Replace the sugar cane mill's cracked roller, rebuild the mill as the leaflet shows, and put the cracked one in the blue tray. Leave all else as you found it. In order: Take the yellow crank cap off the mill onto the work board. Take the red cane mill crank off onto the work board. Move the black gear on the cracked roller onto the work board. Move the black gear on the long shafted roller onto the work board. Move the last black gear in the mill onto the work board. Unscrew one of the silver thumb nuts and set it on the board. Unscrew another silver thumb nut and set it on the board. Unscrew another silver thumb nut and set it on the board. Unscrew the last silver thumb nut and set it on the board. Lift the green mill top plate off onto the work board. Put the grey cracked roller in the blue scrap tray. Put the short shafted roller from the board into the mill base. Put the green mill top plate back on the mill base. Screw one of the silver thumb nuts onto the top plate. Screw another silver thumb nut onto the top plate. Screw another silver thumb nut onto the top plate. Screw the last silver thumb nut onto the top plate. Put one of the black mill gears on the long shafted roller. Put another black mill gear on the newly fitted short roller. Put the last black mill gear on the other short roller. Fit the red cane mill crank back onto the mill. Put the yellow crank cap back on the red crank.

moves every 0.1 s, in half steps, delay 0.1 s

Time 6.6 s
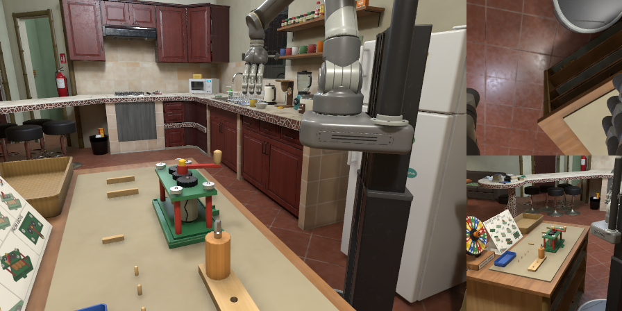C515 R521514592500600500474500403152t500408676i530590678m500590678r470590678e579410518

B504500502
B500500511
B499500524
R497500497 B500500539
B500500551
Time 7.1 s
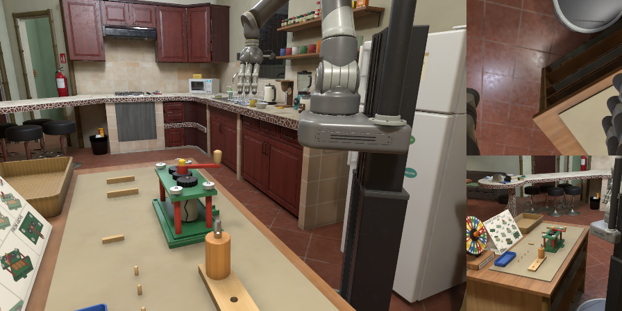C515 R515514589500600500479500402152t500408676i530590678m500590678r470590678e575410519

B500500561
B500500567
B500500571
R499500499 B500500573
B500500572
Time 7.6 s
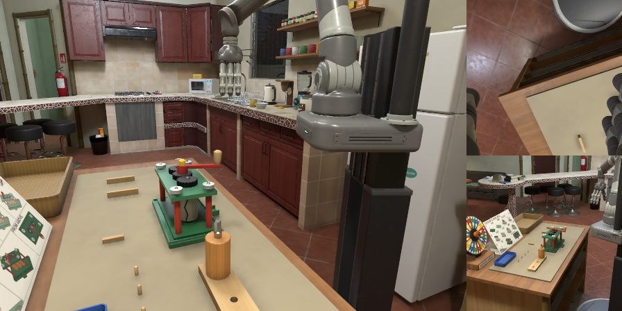C515 R492514566500600500504500400152t500408676i530590678m500590678r470590678e568410514

B500500567
B500500559
B500500550
B500500538
R501500501 B500500524
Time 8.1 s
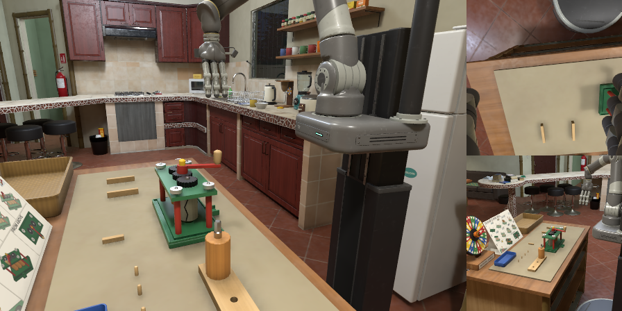C515 R476514541500600500526500404152t500408676i530590678m500590678r470590678e562410507

B500500511
R501500504
hold
hold
hold
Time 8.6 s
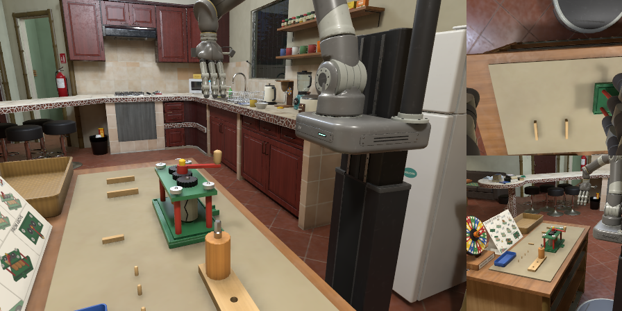C515 R474514538500600500529500404152t500408676i530590678m500590678r470590678e561410506

B501500504
B503500518
B507500536
R499500496 B509500549
B510500554
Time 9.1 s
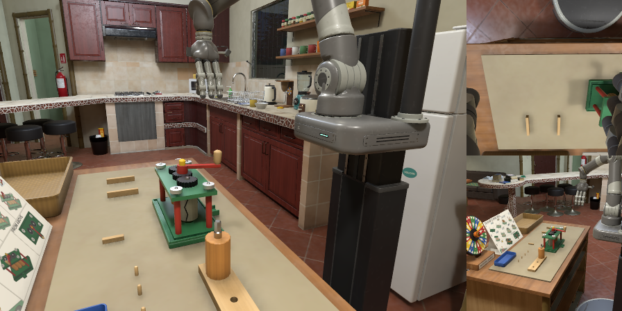C515 R469514529500600500536500407152t500408676i530590678m500590678r470590678e559410504

B509500549
B507500536
B503500517
R500500503
hold
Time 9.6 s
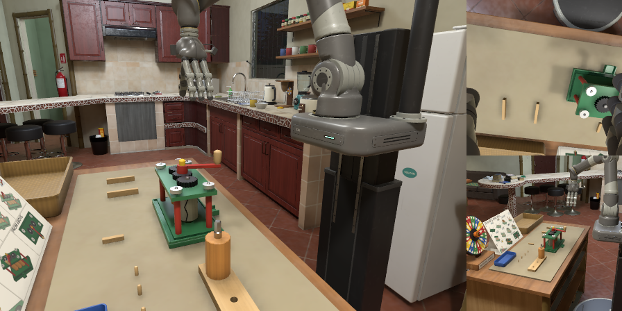C515 R461514511500600500548500412152t500408676i530590678m500590678r470590678e553410497

hold
hold
hold
hold
Ri500502499r500502499
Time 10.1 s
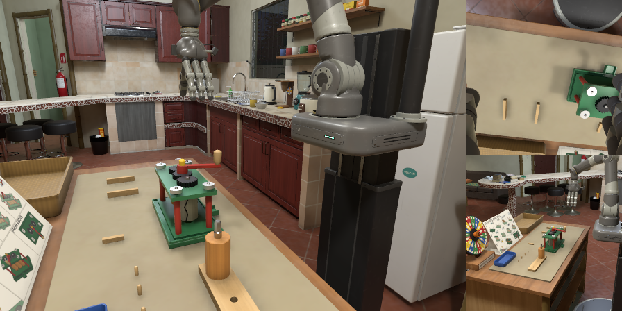C515 R461514511500600500548500412152t500408676i530590678m500590678r470590678e553410497

Ri500510495r500510495
Ri500520490r500520490
Ri500523487r500523487
Ri500525484r500525484
Ri500516489r500516489
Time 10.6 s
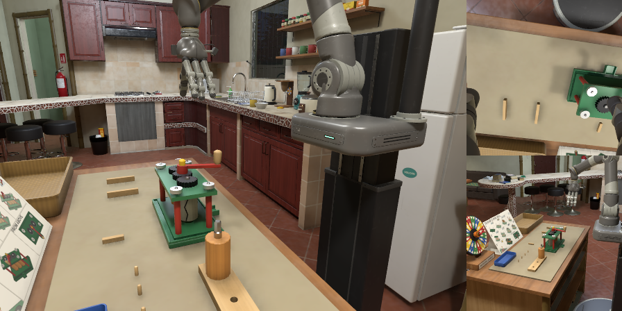C515 R461514511500600500548500412152t500407676i530611668m500590678r470611668e553410497

Ri500511491r500511491
hold
hold
R500504492500512500500t500508500m500493500
R500506480500526500500t500512500i500503497m500488500r500503497
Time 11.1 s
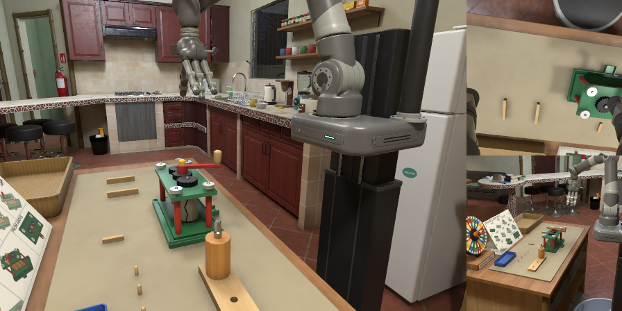C515 R461514511500600500547500412152t500407676i530622660m500590678r470622660e553410497

R501510467500540500500t500511500m500489500
R502514458500552500500t500509499m500490499r500503497
R501518448500564500500t500508499m500490499
R499518443499572501500t500507500m500489500
R500520442499576501500t500507500m500488500
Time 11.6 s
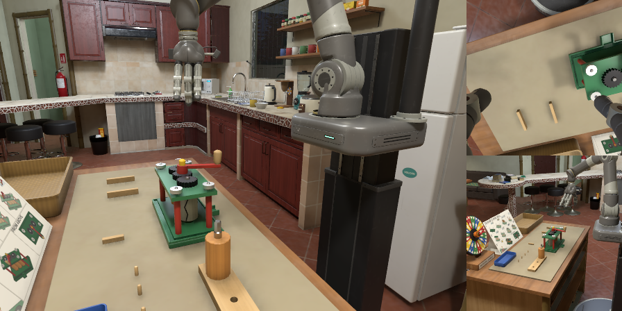C515 R461518500500600500500500400125t500423676i530621660m500572678r470621660e552410493

R502520441497576500500t500507500m500488500
R502520441497576500500t500507500m500488500
R500520442499576501500t500508500m500488500
R502520441499576501500t500508499m500488500
R502520441499576501500t500509499m500488496
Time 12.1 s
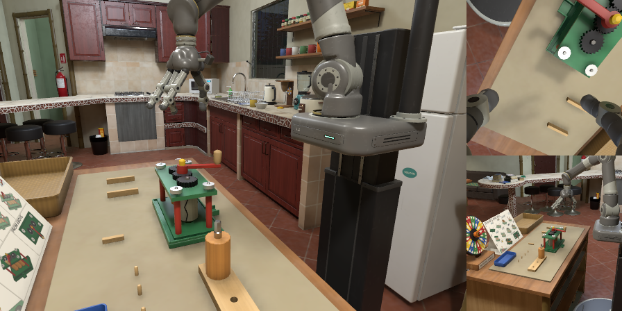C515 R462524484499600499433499425098t500433676i530621660m500554678r470621660e550409489

R500520442499576501500t500509500m500488491
R500522442499576501500t500509500m500487484e486504495
R499522443499574501500t500510500m500488486
R501522445499574501500t500510500m500489491
R502524446499572501500t500511494m500490496
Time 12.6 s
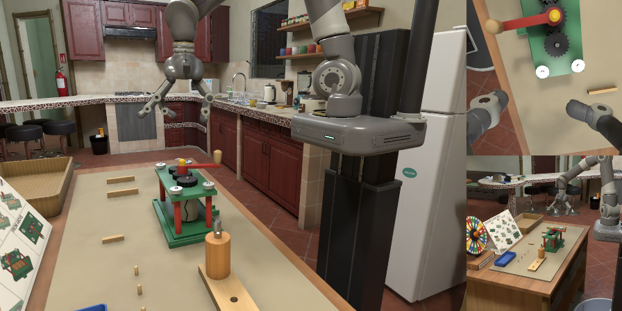C515 R462530468498600500401498488065t500445676i530621660m500534662r470621660e547410486

R502524446500572500500t500512489m500497499
R501526448500572500500t500512485m500496499
R501528448499574501500t500513486m500498500
R501530448500574503500t500510491
R502532449501574501500t500508496
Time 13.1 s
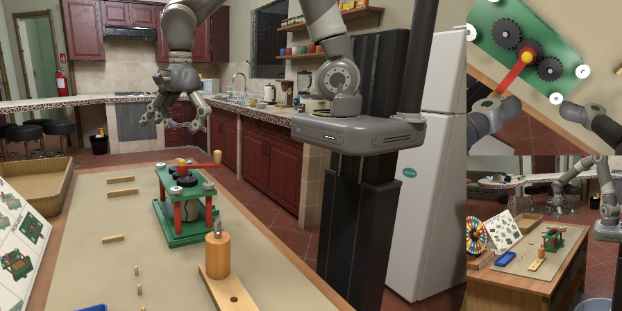C515 R462537454498600502417497555039t500464660i530621660m500526660r470621660e540412481

R501530453500566500500t500506499
R499526460499556501500t500497504i500503497m500494498r500503497
R500518472500544503500t500501501i500505495m500499500r500505495e483508492
R501512482501530501500t500502500i500505496m500501500r500505496
R500506492500516500500i500503497
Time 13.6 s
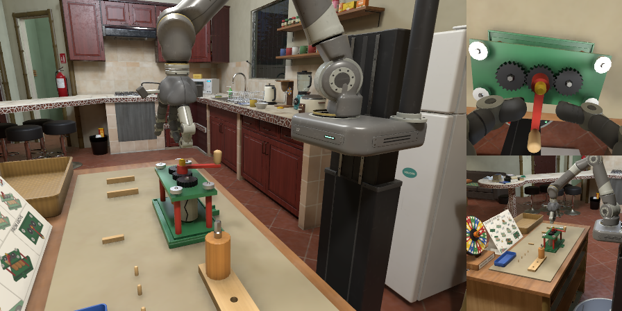C515 R462544443499600504456496590031t500469659i530621660m500523659r470621661e533415476

R499502496t500503499i500504496
Ri500501499r500501499
hold
hold
R503512503
R504528504
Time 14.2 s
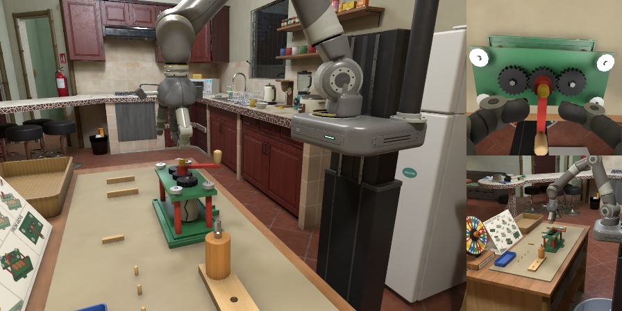C515 R462545442499600503460496592030t500472658i530625657m500526660r470625657e532415476

R503540506
R503544506t500501500m500499500
R504538504t500505500m500495500
R503528503
R501516501m500495500
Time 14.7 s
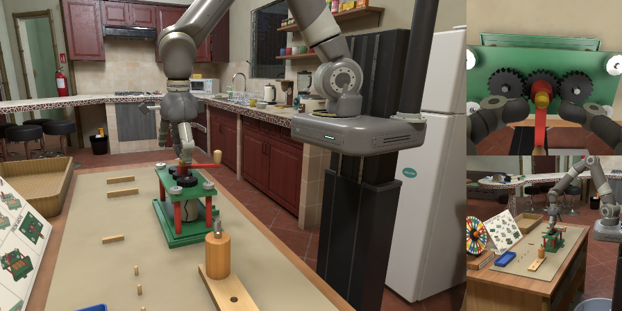C515 R463555444499600503460496592028t500473658i530625657m500525660r470625657e527418476

Rt500503500m500495500
Rt500503500m500495500
R500500500t500503500
Rt500504500m500495501
Rt500501499m500495500
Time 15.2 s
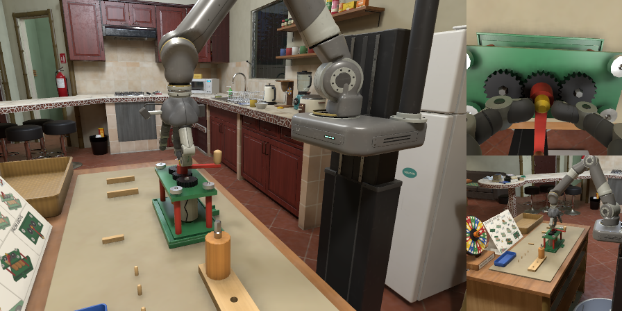C515 R463557444499600503460496592016t500478658i530625657m500517660r470625657e526418475

Rt500499499m500495500
Rt500504497i500498502m500493496r500498502
Rt500512493i500494505m500484489r500495505
Rt500518490i500493506m500477483r500493506
Rt500515492i500493506m500480487r500492507
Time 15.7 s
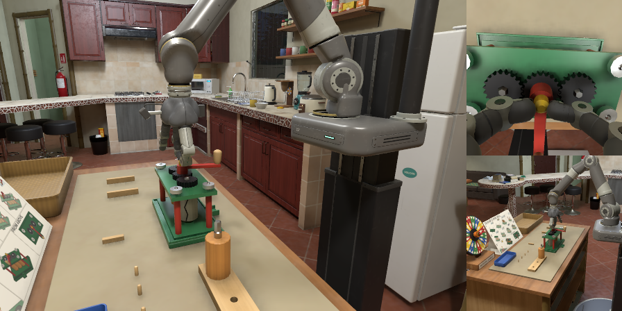C515 R463557444499600503460496592011t500479657i530623659m500513659r470623658e526418475

Rt500516492i500492506m500478486r500492506
R500496500t500516491i500492506m500477485r500492506
R500490500t500517491m500476484r500493505
R500482500i500493505m500475483r500493505
R499472499t500518490i500494504m500473482
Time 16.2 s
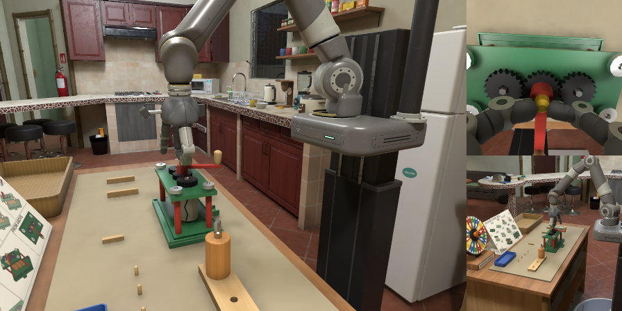C515 R463556444499600503460496592010t500480658i530612667m500514660r470612668e526418475

R500466500t500519489m500472481
R500466500t500519488m500471480
R500474500t500520488i500498501m500470479
R500486500
R500498500500500500500i500497501m500470478r500499500
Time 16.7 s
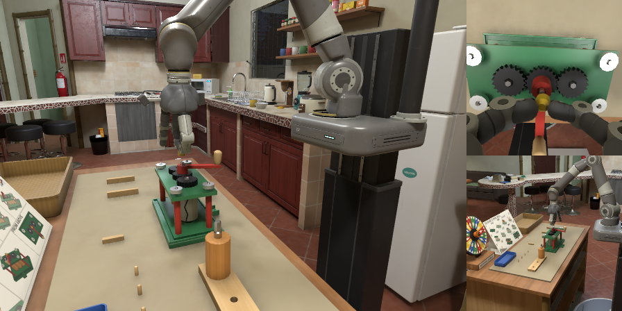C515 R463548444499600503460496592009t500481659i530606671m500514661r470607671e531415476

Rt500520487i500497502
Ri500496502r500498501
R497500511i500496502r500495502
R488500533i500498501r500495503
R475502557i500498501r500495502
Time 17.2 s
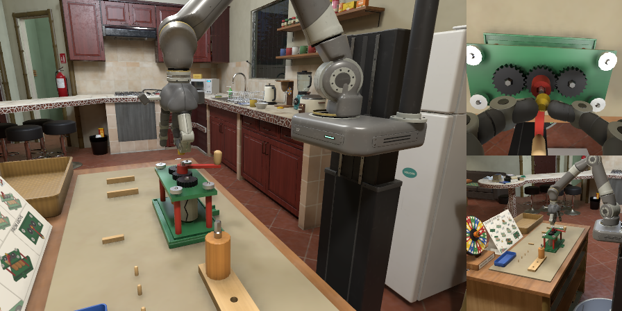C515 R463548444498600503460496592009t500481659i530600674m500514661r470604672e532415476

R466502581i500498501r500495502
R461502595501500501500e486508537
R458502601r500496502
R458502604
R458504601503500500500
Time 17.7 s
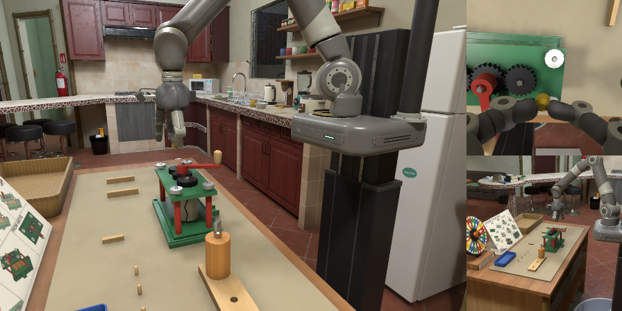C515 R453549466498600504460496592009t500481659i530598675m500514661r470597675e529417484

R458502601
R458502601
R458508601503500503500e477522541
R459520597
R465542585
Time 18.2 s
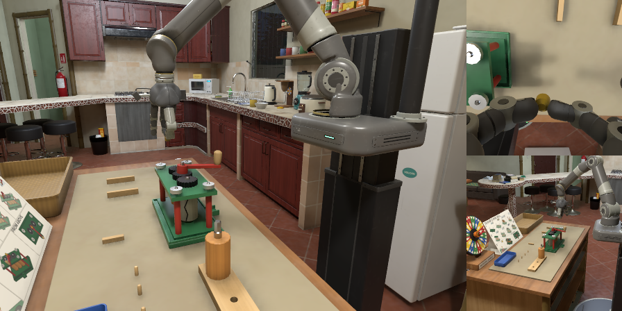C515 R442550494498600505460494591009t500481659i530598675m500514661r470595676e523422494

R473572563
R482594541503502503500
R492604520
R496608507503500503500e448554514
R497608506e449558512
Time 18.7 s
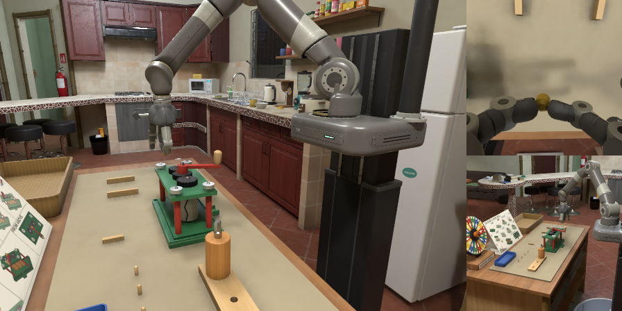C515 R435570510498600506460493592009t500481659i530598675m500514661r470595677e510434502

R496596504503500503500e455554506
R499574501
R501552499
R501538499
R500524500t500511493m500482489
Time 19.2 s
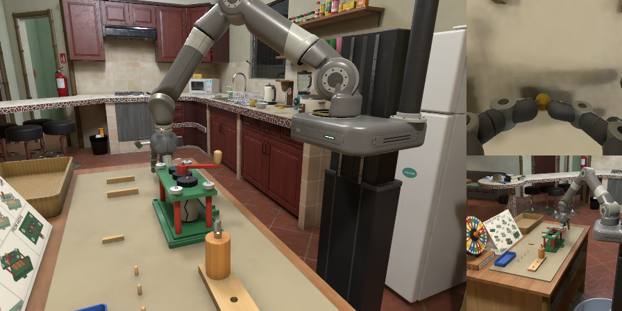C515 R435593512497600508461492592009t500481659i530598675m500514661r470595677e499447505

R500510500t500501499m500498499
Rt500499500m500501500
Rt500497500m500503500
Rt500495500m500504500
Rt500493500i500506497m500508500r500507497
